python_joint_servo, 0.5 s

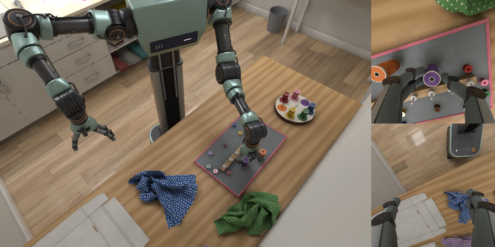R joints -19 110 112 -78 65 112, 416 -456 271, 0 0 -100, 0 100 0, 126, tips 0 -75 146, 12 74 147, -12 74 147. L joints 44 -9 46 -6 -90 102, 626 149 62, 0 0 -100, 10 -99 0, 31, tips 0 25 146, 12 -23 147, -12 -23 147. Torso joints 808. Base. Camera 1037 -275 1056, -57 19 -80, 36 93 -3
right.servo_j([-0.323, 1.924, 1.949, -1.363, 1.141, 1.962])
right.gripper.move(0.126)
right.move_thumb(0.000, -0.075, 0.146)
right.move_index(0.012, 0.074, 0.147)
right.move_middle(-0.012, 0.074, 0.147)
left.servo_j([0.761, -0.156, 0.802, -0.112, -1.567, 1.784])
left.gripper.move(0.031)
left.move_thumb(0.000, 0.025, 0.146)
left.move_index(0.012, -0.023, 0.147)
left.move_middle(-0.012, -0.023, 0.147)
torso.move(0.808)
base.move(0.000, 0.000, 0.000)

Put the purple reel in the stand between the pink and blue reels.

right.servo_j([-0.324, 1.925, 1.949, -1.362, 1.140, 1.961])
left.servo_j([0.758, -0.156, 0.798, -0.111, -1.559, 1.784])
left.gripper.move(0.010)
left.move_thumb(0.000, 0.017, 0.144)
left.move_index(0.012, -0.017, 0.147)
left.move_middle(-0.012, -0.017, 0.147)
